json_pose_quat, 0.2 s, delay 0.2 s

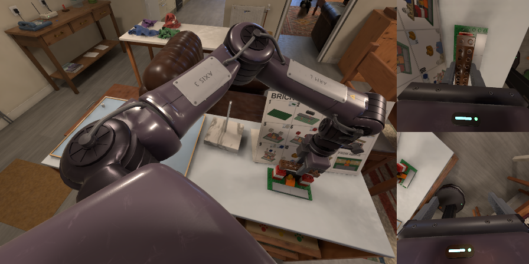R 471 -304 352, 3 -1 -100, -10 -100 1, 110. L 551 69 105, 0 0 -100, -78 -62 0, 30. Base. Head 54 50. Camera 102 61 635, 37 52 -77, 81 -59 0
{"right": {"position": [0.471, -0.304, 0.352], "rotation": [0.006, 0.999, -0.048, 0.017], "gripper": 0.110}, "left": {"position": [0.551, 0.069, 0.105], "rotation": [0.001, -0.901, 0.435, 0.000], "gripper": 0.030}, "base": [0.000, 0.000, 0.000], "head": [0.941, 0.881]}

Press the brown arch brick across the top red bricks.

{"left": {"position": [0.552, 0.068, 0.092], "gripper": 0.000}, "head": [0.940, 0.880]}
